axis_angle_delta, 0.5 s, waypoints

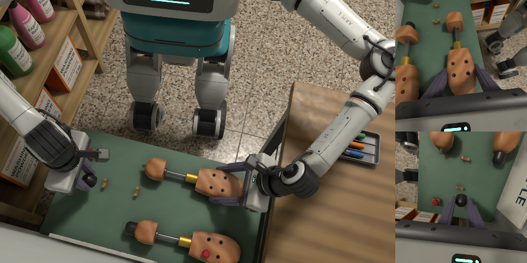R 511 -161 64, 2 1 -100, 100 -8 2, 31. L 477 169 19, -8 -58 -81, -99 14 0, 73. Base. Camera 689 103 907, -37 0 -93, -10 99 4

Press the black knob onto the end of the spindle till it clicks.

right position: -4.9 6.2 -0.2; rotation: 1.00 -0.08 -0.04 34.6; gripper: 0.0
left position: 0.0 0.0 -0.1; rotation: 0.55 0.37 -0.75 0.1; gripper: 6.3
base: 0.0 0.0 0.0
